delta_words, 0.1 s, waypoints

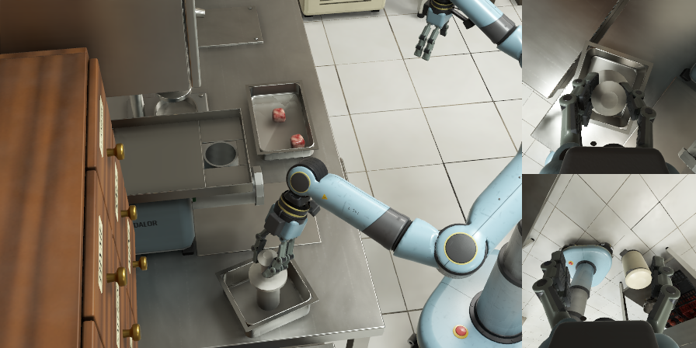R 505 1405 1670, 0 100 0, 61 0 79, 104. L 14 1318 858, -37 87 -33, -68 0 74, 34. Camera 2333, 0 76 64, 100 -1 0

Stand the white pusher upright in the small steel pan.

R away 1 L right 0 tipaway 0 open 25
